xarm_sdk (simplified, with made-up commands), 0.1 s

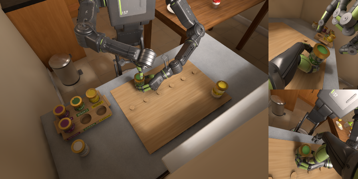R 443 -42 1002, 0 0 -100, -99 11 0, 69, tips 15 5 125, 24 89 126, 7 89 126, -10 40 66, -21 39 59. L 444 -40 892, -43 -76 -49, -86 50 -1, 52, tips 16 -15 124, 24 -82 126, 7 -81 125, -10 -43 56, -22 -42 51. Base. Camera 979 -170 1650, -55 9 -83, 22 97 -4
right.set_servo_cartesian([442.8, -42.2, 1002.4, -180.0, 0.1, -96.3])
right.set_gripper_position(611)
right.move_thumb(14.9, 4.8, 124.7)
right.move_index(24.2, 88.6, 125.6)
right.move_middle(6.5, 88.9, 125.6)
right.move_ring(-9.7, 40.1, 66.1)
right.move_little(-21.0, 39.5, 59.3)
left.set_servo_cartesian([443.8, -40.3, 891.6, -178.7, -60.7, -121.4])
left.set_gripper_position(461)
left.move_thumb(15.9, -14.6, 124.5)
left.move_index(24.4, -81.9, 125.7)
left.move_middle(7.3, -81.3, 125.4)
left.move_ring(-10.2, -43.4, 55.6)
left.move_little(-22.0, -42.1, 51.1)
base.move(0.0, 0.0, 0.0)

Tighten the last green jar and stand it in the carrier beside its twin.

right.set_servo_cartesian([443.6, -44.5, 1001.4, -180.0, 0.1, -96.3])
right.set_gripper_position(608)
right.move_thumb(14.7, 4.2, 124.7)
right.move_index(24.2, 88.5, 125.5)
right.move_middle(6.6, 88.8, 125.7)
right.move_ring(-9.7, 40.1, 65.8)
right.move_little(-20.8, 39.5, 59.5)
left.set_servo_cartesian([441.3, -39.2, 886.5, -179.8, -60.4, -120.5])
left.set_gripper_position(328)
left.move_thumb(13.1, -28.6, 122.5)
left.move_index(22.6, -72.5, 125.2)
left.move_middle(6.2, -71.3, 123.4)
left.move_ring(-10.5, -42.8, 55.7)
left.move_little(-21.4, -41.2, 51.9)
